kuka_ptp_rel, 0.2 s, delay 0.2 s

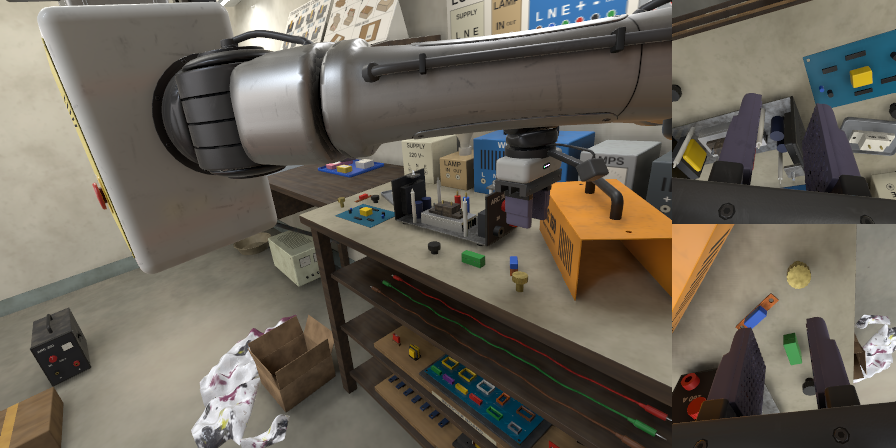R joints 88 61 -99 116 85 -81 -30, 456 -293 140, 0 0 -100, -100 8 0, 32. L joints 80 38 -75 122 88 -101 54, 421 133 223, 0 0 -100, 48 88 0, 32. Torso joints 321. Base. Camera -99 -572 395, 50 78 -37, 79 -59 -16

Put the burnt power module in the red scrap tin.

R: PTP_REL {A1 -0.02, A2 -0.25, A3 0.04, A4 -0.16, A5 0.02, A6 0.06, A7 0.10}
L: PTP_REL {A1 0.07, A2 0.16, A3 0.03, A4 -0.12, A5 0.01, A6 -0.06, A7 -0.27}
SET_base({forward -7.0, left -49.6, turn_left 5.67})
